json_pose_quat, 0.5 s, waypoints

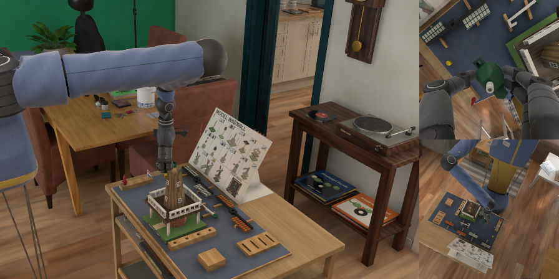R 721 14 180, 2 0 -100, -62 -79 -2, 53, tips 0 -38 176, 15 36 178, -15 38 178. Base. Camera -174 -1420 1126, 55 71 -44, 80 -60 4
{"arm": {"position": [0.721, 0.014, 0.180], "rotation": [0.006, -0.945, 0.326, -0.009], "gripper": 0.053, "thumb": [0.000, -0.038, 0.176], "index": [0.015, 0.036, 0.178], "middle": [-0.015, 0.038, 0.178]}, "base": [0.000, 0.000, 0.000]}

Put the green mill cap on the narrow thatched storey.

{"arm": {"position": [0.668, -0.115, 0.305], "rotation": [0.002, -0.929, 0.371, -0.006], "gripper": 0.038, "thumb": [0.000, -0.025, 0.173], "index": [0.015, 0.026, 0.176], "middle": [-0.015, 0.027, 0.176]}}
